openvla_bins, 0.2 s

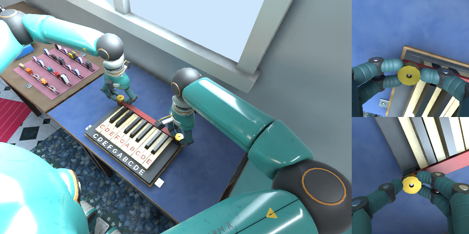R 12 64 623, -6 60 80, -54 -69 48, 18, tips 0 -18 145, 12 17 146, -12 17 146. L -205 -64 718, -11 54 83, 92 38 -13, 19, tips 0 19 129, 12 -17 130, -12 -17 130. Base. Camera 619, 7 -57 -82

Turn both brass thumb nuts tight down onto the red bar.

127 128 128 122 178 196 6 128 128 128 128 128 128 128 128 128 128 129 128 121 176 197 8 128 128 128 128 128 128 128 128 128 128 128 128
